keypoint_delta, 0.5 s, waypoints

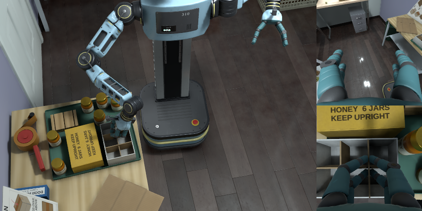R -247 1706 969, -44 89 -11, -24 1 97, 0, tips 19 -8 130, 19 6 131, -19 6 130, -19 -7 130. L 435 1363 1208, -10 57 -81, -99 4 16, 112, tips 19 66 131, 19 -66 131, -19 -66 131, -19 66 131. Base. Camera 2547, -2 84 55, 100 3 0

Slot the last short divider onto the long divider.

R499506499501500501501500500t500506497i500491495m500491496r500510495 L500500499499500501499500501 B500500500
